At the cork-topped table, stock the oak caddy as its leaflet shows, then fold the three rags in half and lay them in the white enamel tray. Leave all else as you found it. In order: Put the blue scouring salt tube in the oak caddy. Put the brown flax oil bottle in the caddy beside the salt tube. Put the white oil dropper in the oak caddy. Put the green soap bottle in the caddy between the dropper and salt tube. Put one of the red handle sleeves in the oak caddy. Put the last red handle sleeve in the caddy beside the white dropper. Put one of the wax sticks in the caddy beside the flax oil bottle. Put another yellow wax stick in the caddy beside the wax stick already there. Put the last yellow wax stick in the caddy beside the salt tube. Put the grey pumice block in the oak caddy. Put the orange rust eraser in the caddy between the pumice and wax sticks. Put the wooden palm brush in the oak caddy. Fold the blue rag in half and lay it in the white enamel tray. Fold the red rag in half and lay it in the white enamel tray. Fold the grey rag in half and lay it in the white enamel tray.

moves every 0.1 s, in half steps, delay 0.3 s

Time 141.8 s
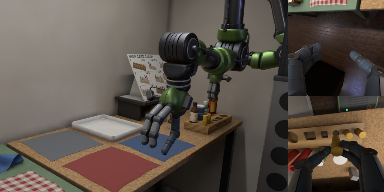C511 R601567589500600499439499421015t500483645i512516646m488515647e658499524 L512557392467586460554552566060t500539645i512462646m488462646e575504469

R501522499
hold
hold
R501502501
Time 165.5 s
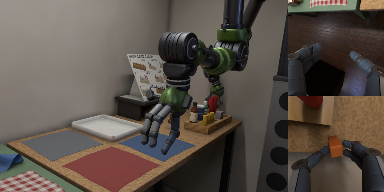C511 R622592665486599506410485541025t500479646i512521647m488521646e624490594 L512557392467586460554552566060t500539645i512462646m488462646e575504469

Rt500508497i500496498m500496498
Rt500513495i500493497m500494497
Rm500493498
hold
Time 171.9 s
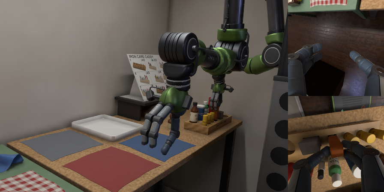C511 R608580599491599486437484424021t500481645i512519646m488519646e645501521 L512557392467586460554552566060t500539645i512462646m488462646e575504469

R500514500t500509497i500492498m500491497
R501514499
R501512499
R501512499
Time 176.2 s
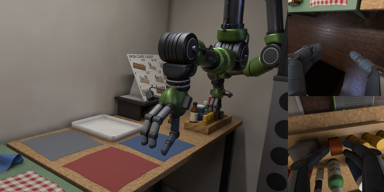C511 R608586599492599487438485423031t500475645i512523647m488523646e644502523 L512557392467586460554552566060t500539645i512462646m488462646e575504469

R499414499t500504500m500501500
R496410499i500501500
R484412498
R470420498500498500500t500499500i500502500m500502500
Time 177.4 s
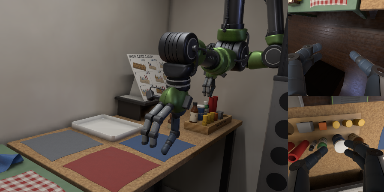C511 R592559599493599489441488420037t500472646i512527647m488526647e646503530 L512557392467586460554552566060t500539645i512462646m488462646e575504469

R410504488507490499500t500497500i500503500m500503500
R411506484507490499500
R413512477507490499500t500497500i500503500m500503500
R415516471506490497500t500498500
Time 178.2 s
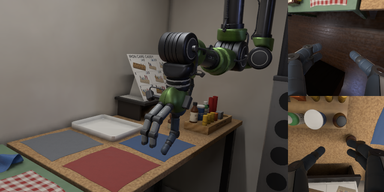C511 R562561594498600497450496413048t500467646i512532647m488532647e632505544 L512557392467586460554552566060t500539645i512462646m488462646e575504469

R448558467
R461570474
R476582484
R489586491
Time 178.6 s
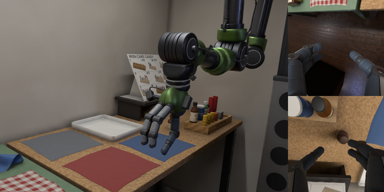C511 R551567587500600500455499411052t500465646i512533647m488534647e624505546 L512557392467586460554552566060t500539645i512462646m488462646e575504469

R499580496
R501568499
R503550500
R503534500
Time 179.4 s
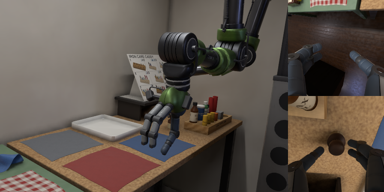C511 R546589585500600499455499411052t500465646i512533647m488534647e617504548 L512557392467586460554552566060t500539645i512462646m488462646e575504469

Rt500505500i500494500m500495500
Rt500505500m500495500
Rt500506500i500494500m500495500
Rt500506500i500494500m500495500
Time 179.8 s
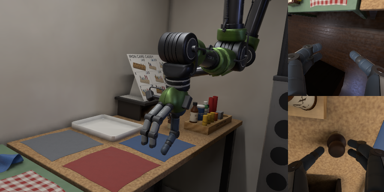C511 R546589585500600500455499411047t500467646i512531647m488532647e617504548 L512557392467586460554552566060t500539645i512462646m488462646e575504469

Rt500506500i500494500m500495500
Rt500506500i500494500m500495500
Rt500506500i500494500m500495500
Rt500501500i500499500m500495500
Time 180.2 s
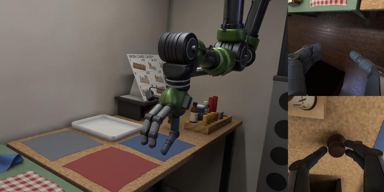C511 R546589585500600500455499411032t500475646i512524647m488525647e617504548 L512557392467586460554552566060t500539645i512462646m488462646e575504469

Rm500495500
Rt500505498i500495498m500498499
Rt500510497i500492498m500496499
Rt500511497i500491498m500495498
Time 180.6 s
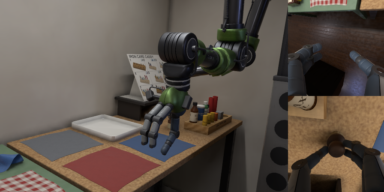C511 R546589585500600500455499411030t500475646i512523647m488522647e617504548 L512557392467586460554552566060t500539645i512462646m488462646e575504469

Ri500492498
hold
Ri500491497m500494498
hold
hold
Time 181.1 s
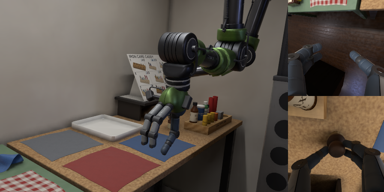C511 R546590585500600500455499411027t500478646i512522647m488522647e617504548 L512557392467586460554552566060t500539645i512462646m488462646e575504469

R501494499
R501486499t500510497
R501470499i500490497m500493498
R501454501
R501434501
R504418504t500511497
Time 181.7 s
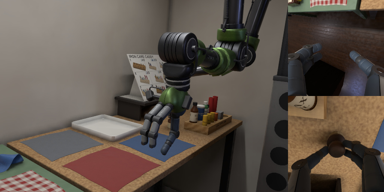C511 R546588585500600500455499411027t500478645i512522647m488522646e618504548 L512557392467586460554552566060t500539645i512462646m488462646e575504469

R511410511
R521410519t500512496i500489497m500492497
R532416530
R544426539500502500500
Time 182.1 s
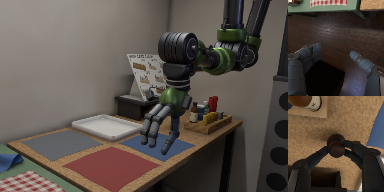C511 R546576585499600500455499411027t500478645i512522647m488522646e621505547 L512557392467586460554552566060t500539645i512462646m488462646e575504469

R553438546m500492498
R559446551500504500500
R565452554501504499500
R566456556501506499500
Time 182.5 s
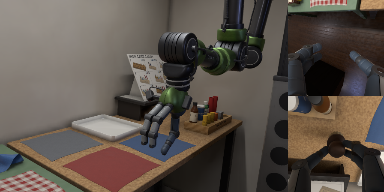C511 R553562592499600499455499411027t500478645i512522647m488522646e626505546 L512557392467586460554552566060t500539645i512462646m488462646e575504469

R569458556501506499500
R570460554500506500500
R574464553500506500500
R577468550500506500500
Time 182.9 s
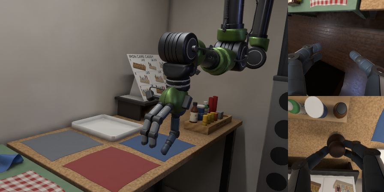C511 R564555601499600500452499412027t500478645i512522647m488522646e631505545 L512557392467586460554552566060t500539645i512462646m488462646e575504469

R582472546501506499500
R585478540501506499500
R587482538501508499500
R589486533
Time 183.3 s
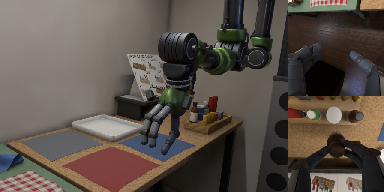C511 R576550610499600499449499414027t500478645i512522647m488522646e634505542 L512557392467586460554552566060t500539645i512462646m488462646e575504469

R592490531501508499500
R593494526
R595496525500506500500
R595498525500506500500
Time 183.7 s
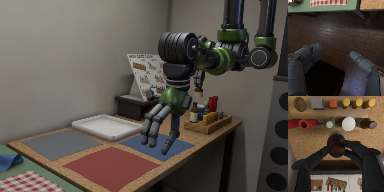C511 R589548615499600499446499416027t500478645i512522647m488522646e637505538 L512557392467586460554552566060t500539645i512462646m488462646e575504469

R595498525501506499500
R593498526501506499500
R595496525501506499500
R595498525501506499500
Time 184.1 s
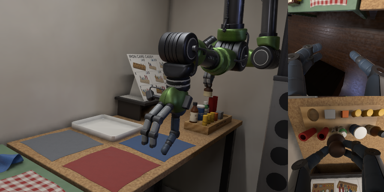C511 R604548619499600499443498418027t500478645i512522647m488522646e638504532 L512557392467586460554552566060t500539645i512462646m488462646e575504469

R593500523
R589508525501504499500
R578530522
R562552518500504500500
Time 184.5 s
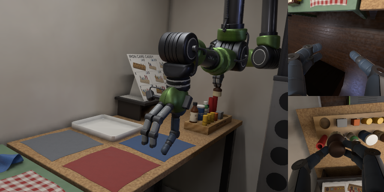C511 R619548624499600499441499419027t500478645i512522647m488522646e636504529 L512557392467586460554552566060t500539645i512462646m488462646e575504469

R541574510
R521586504
R507592501
R501592499
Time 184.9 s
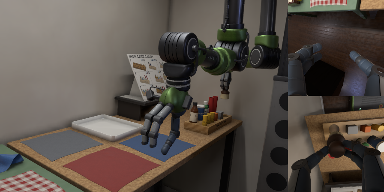C511 R630555627499600499439499421027t500478645i512522647m488522646e634504529 L512557392467586460554552566060t500539645i512462646m488462646e575504469

R501582499
R501568499
R501550499
R501532499
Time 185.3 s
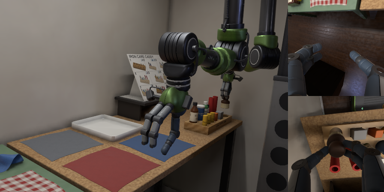C511 R631571627499600499439499421027t500478645i512522647m488522646e633504529 L512557392467586460554552566060t500539645i512462646m488462646e575504469

R500518497
hold
hold
hold
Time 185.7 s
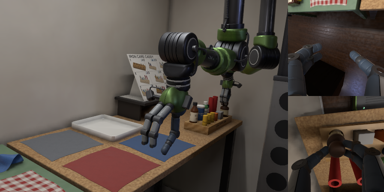C511 R631576627499600499439499421027t500478645i512522647m488522646e633504530 L512557392467586460554552566060t500539645i512462646m488462646e575504469

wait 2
R501500501
R501500501499500499500
R501502501
R501504501497500497500
Rt500510497m500491497
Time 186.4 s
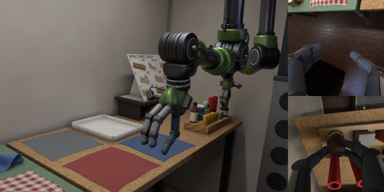C511 R631577627499600499439499421027t500478645i512522647m488522646e633504530 L512557392467586460554552566060t500539645i512462646m488462646e575504469

R500506500
R500508500
R501512499
R501512499
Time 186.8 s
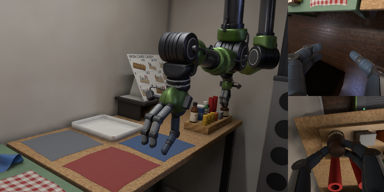C511 R631578628501600498439499421027t500478645i512522647m488522646e633504531 L512557392467586460554552566060t500539645i512462646m488462646e575504469

R501512499
R500512500
R500514500
R500514500
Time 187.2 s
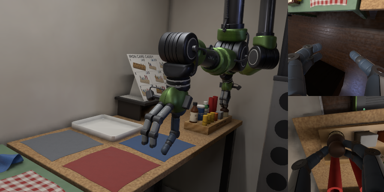C511 R631580627501600498439499421027t500478645i512522647m488522646e633504532 L512557392467586460554552566060t500539645i512462646m488462646e575504469

R501512499
R501512499
R501512499
R500514500
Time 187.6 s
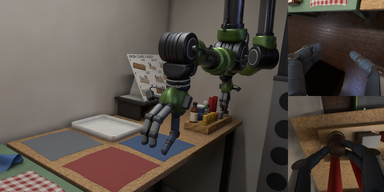C511 R631582628501600498439499421027t500478645i512522647m488522646e633504532 L512557392467586460554552566060t500539645i512462646m488462646e575504469

R500512500
R501510499
R501508499
R501506499
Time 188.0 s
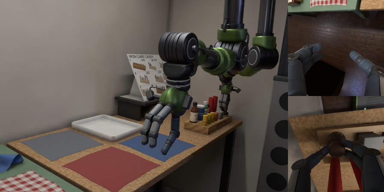C511 R631584628501600498439499421027t500478645i512522647m488522646e633504533 L512557392467586460554552566060t500539645i512462646m488462646e575504469

R501506499
hold
R500504500
hold
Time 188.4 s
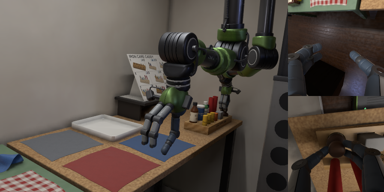C511 R631586628501600498439499421027t500478645i512522647m488522646e633505533 L512557392467586460554552566060t500539645i512462646m488462646e575504469

hold
R501500499
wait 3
Rt500508498i500491497m500494498
Rt500503499i500497499m500498499
Rt500499500i500501500m500501500
Rt500498500i500502500m500502500
Rt500497500i500503500m500503500
Rt500496500i500504500m500504500
Rt500494500i500506500m500506500
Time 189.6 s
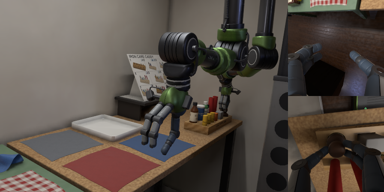C511 R631586628501600498439499421030t500476646i512524647m488523646e633505534 L512557392467586460554552566060t500539645i512462646m488462646e575504469

hold
hold
hold
hold
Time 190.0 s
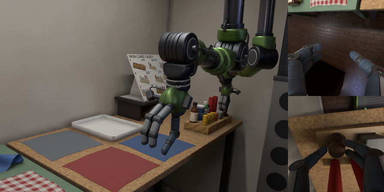C511 R631586628501600498439499421041t500470646i512529647m488529646e633505534 L512557392467586460554552566060t500539645i512462646m488462646e575504469

hold
R500492500 L496500501
R500482500 L489498506t500499500i500501500m500501500
R500462500 L474498511500500503500
R501444499 L462496518499502504500
R501418499 L446494528497502506500
R500402500 L435492539497502508500
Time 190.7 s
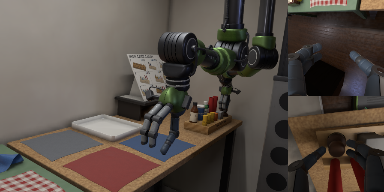C511 R631585628501600498439499421044t500469646i512530647m488530646e633504533 L511557392467586460554552566060t500539645i512462646m488462646e575504468

R494398500501504507500 L427492546497502508500t500496500i500503500m500503500
R486410500504512516500 L427492552500502508500t500500501i500501500m500501500
R466428503505520526500 L430494557500504508500t500496500i500503500m500503500
R443442505507524530500 L432494562501504510500t500499500i500501500m500501500
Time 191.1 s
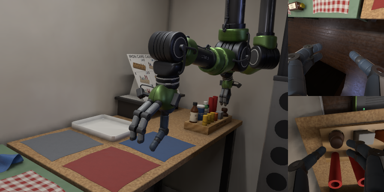C511 R631572628501600498439499421044t500469646i512530647m488530646e633504530 L502556397465584459553554565059t500538645i512463647m488463647e576504466

R419456509507526533500 L436494566503502509500t500499500
R402466512507524533500 L439494569503502509500
R398474510505526534500 L444494572504502507500
R401480508504526533500t500499500 L447494574504502507500i500501500m500501500
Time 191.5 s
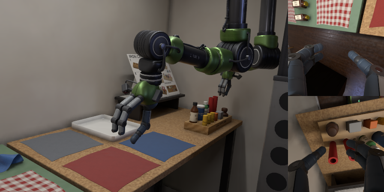C511 R624560628487599502432493427044t500469646i512530647m488530646e634504529 L490555406460582459551557564054t500536645i512465647m488465647e576504463

R408480503503528534500 L450494577506502509500
R412480502503530537500m500501501 L455496580506502509500t500499500
R415478499503530537500 L460496582507502507500
R418478496500532537500t500499500m500501500 L464496583508500506500
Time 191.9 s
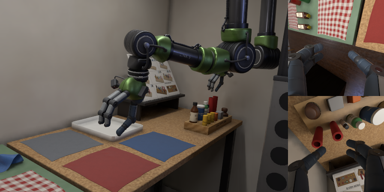C511 R607556630471595508424482438044t500469646i512530647m488530646e635504532 L481554418457581460549558565054t500536645i512465647m488465647e576504460

R421478494498532535500 L468496585508500506500t500496500i500503500m500503500
R424478491495532535500i500501500 L474496587508500506500t500499500i500501500m500501500
R427478488495532535500 L478498589507502504500t500496499i500503499m500503499
R428476487494532534500t500499500m500501500 L481498589508502503500t500501500i500501500m500501500
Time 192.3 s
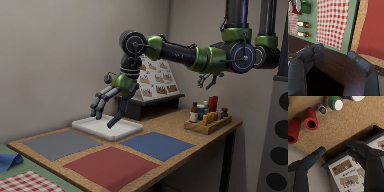C511 R593552630454588516419467451045t500468646i512530647m488531647e636504533 L474554432454581463547558567053t500535646i512465647m488465647e575505458

R431476484493532532500 L486498589510502502500
R434476481491532534500i500501499 L489498589511500503500i500499500m500499500
R439478478490534532500 L495498592510500502500
R442480475488534531500t500499500m500501500 L498498592510500502500
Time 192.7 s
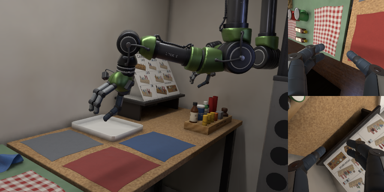C511 R580548628442578523420450468047t500467646i512531647m488531646e637504533 L469553446452581466546556569048t500533645i512468646m488468646e574505456

R446482474487534530500i500501500 L503498592511500500500
R449482471486534528500m500501500 L508500591511500500500
R454484470483534528500 L513500591513500499500
R456486467483534528500i500501500 L515500589511500497500
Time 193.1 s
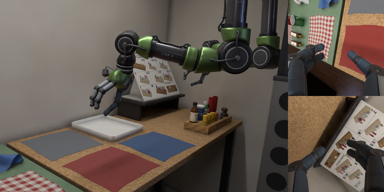C511 R569545625434569531425435486048t500467646i512532646m488532646e639504533 L468553461451582470545553571050t500534646i512467646m488467646e572505455

R461488466481534527500 L520500589511500497500
R464490463480534525500 L522500588511500497500
R468492462479534524500 L528500588511500497500
R472494457477534522500 L529500587510500496500
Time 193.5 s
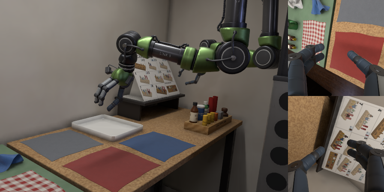C511 R561542621431561539435424506049t500466646i512533646m488532646e641504532 L469553476452584475546548575050t500534646i512467646m488467646e571505454

R476498456477534520500 L535500587511500494500
R481500452476534518500 L537500584511500494500
R483502452474534517500 L543500581510500493500
R488504448472536517500 L545500580510500493500
